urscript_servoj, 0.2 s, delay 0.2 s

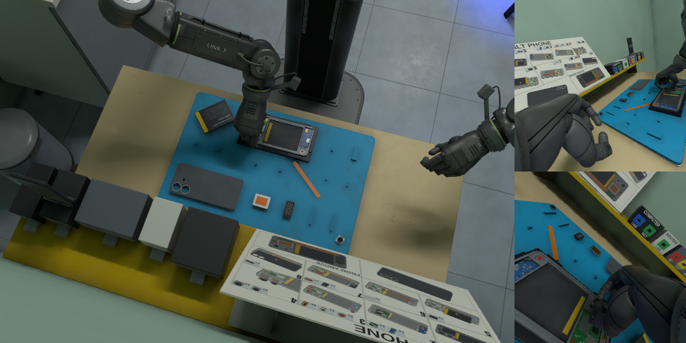R joints 98 24 -123 126 38 -76 120, 439 -46 35, 4 3 -100, 100 -3 4, 0, tips 16 29 91, 16 47 92, 6 36 58, -8 34 51, -18 34 46. L joints 100 95 -110 112 134 -40 -31, 433 323 144, -1 -50 -86, -86 44 -25, 5, tips 14 -27 91, 15 -52 91, 5 -37 62, -9 -34 55, -18 -33 50. Torso joints 767. Base. Camera 855 113 1068, -30 -12 -95, -28 96 -3
servoj([1.7087, 0.4274, -2.1469, 2.1945, 0.6629, -1.3189, 2.0897]) # right
rq_move(255) # right
set_thumb([0.016, 0.029, 0.091]) # right
set_index([0.016, 0.047, 0.092]) # right
set_middle([0.006, 0.036, 0.058]) # right
set_ring([-0.008, 0.034, 0.051]) # right
set_little([-0.018, 0.034, 0.046]) # right
servoj([1.7375, 1.6626, -1.9156, 1.9496, 2.3446, -0.6990, -0.5394]) # left
rq_move(240) # left
set_thumb([0.014, -0.027, 0.091]) # left
set_index([0.015, -0.052, 0.091]) # left
set_middle([0.005, -0.037, 0.062]) # left
set_ring([-0.009, -0.034, 0.055]) # left
set_little([-0.018, -0.033, 0.050]) # left
set_torso([0.767])
set_base([0.000, 0.000, 0.0000])

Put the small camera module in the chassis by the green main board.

servoj([1.6798, 0.4325, -2.1544, 2.2003, 0.6065, -1.3387, 2.1399]) # right
set_thumb([0.016, 0.032, 0.090]) # right
set_index([0.016, 0.044, 0.091]) # right
servoj([1.7375, 1.6624, -1.9154, 1.9493, 2.3440, -0.6995, -0.5386]) # left
set_thumb([0.014, -0.027, 0.090]) # left
set_ring([-0.009, -0.034, 0.056]) # left
set_base([0.000, 0.000, 0.0002])
